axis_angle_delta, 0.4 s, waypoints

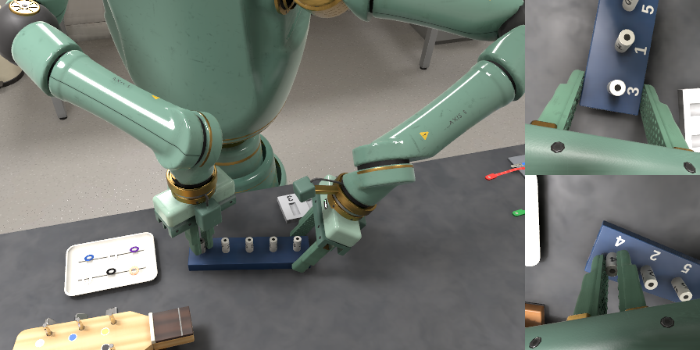R 430 169 39, 0 0 -100, -86 50 0, 11. L 367 313 20, 19 -47 -86, -92 -39 1, 54. Camera 864 448 663, -68 -27 -69, -37 93 0

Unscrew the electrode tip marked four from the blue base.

right position: -0.1 0.0 0.0; rotation: -0.01 -0.01 1.00 48.4; gripper: 0.0
left position: 0.0 0.0 0.0; rotation: 0.09 0.33 -0.94 0.3; gripper: 4.4
